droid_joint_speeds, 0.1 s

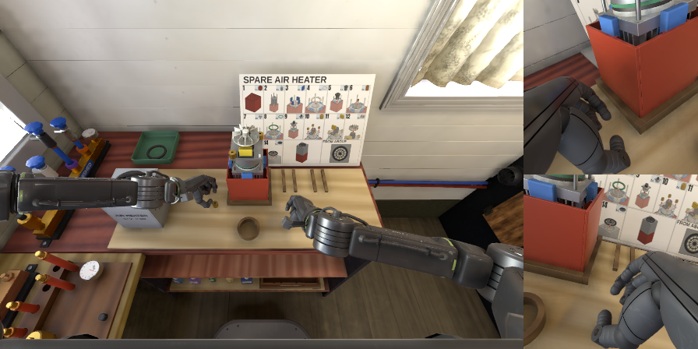R joints 35 47 -76 128 4 -67 107, 412 -64 870, 10 46 -88, 98 -20 0, 12, tips 14 22 91, 14 57 92, 5 36 62, -8 34 55, -18 33 50. L joints 82 55 -123 109 21 -17 102, 475 141 861, -10 -46 -88, -98 21 0, 12, tips 15 -22 90, 14 -57 92, 5 -36 62, -8 -33 55, -18 -33 50. Torso joints 768. Base. Head 0 53. Camera 128 0 1430, 61 0 -80, 0 -100 0

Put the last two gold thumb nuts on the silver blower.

[-0.06, -0.04, -0.08, -0.17, -0.14, 0.14, 0.08, 0.85, 0.000, 0.000, 0.000, 0.000, 0.000, 0.000, 0.000, 0.000, 0.000, 0.000, 0.000, 0.000, 0.000, 0.000, 0.000, -0.19, -0.02, 0.11, -0.10, -0.13, 0.03, 0.03, 0.85, 0.000, 0.000, 0.000, 0.000, 0.000, 0.000, 0.000, 0.000, 0.000, 0.000, 0.000, 0.000, 0.000, 0.000, 0.000, 0.000, 0.000, 0.000, 0.00, 0.00, 0.00]
